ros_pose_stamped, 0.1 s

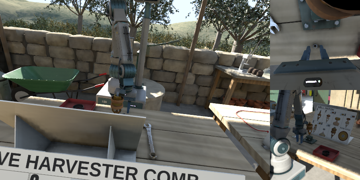R 362 101 33, 0 0 -100, 4 -100 0, 32. Base. Camera 1022 183 442, -92 -5 -39, -10 99 10
pose: {position: {x: 0.3616, y: 0.1013, z: 0.0329}, orientation: {x: 1.000, y: 0.021, z: 0.001, w: 0.000}}
gripper: {position: 0.0324}
base: {forward: 0.0000, left: 0.0000, turn_left: 0.000}

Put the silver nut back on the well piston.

pose: {position: {x: 0.3607, y: 0.1017, z: 0.0289}, orientation: {x: 1.000, y: 0.022, z: 0.001, w: 0.000}}
